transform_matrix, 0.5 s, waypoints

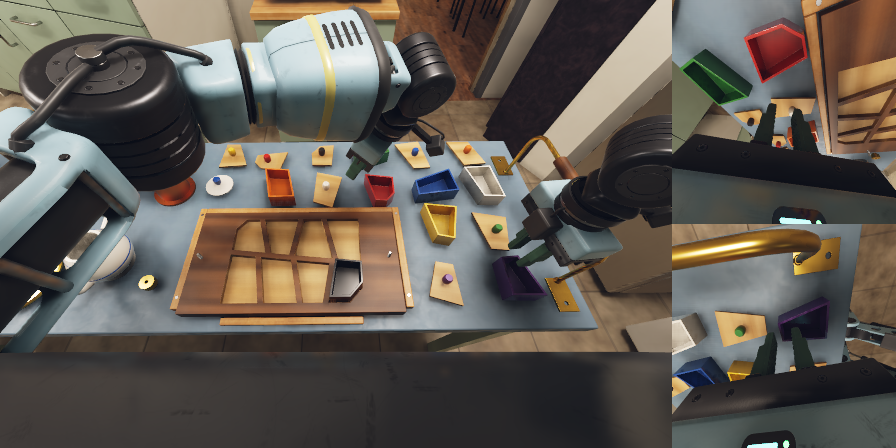R 399 -315 802, -1 1 -100, -100 -10 1, 22. L 570 -41 825, 17 30 -94, -86 52 1, 22. Base. Head 0 58. Camera 211 0 1199, 52 0 -85, 0 -100 0
right matrix: 0.098 -0.995 -0.006 0.399 -0.995 -0.098 0.010 -0.315 -0.011 0.005 -1.000 0.802; gripper: 0.022
left matrix: -0.489 -0.856 0.171 0.570 -0.801 0.518 0.300 -0.041 -0.345 0.010 -0.938 0.825; gripper: 0.022
base: 0.000 0.000 0.000
head: -0.001 1.021

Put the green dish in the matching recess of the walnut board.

left matrix: -0.891 -0.230 0.391 0.652 -0.210 0.973 0.093 -0.044 -0.402 0.001 -0.916 0.820
head: -0.002 1.020
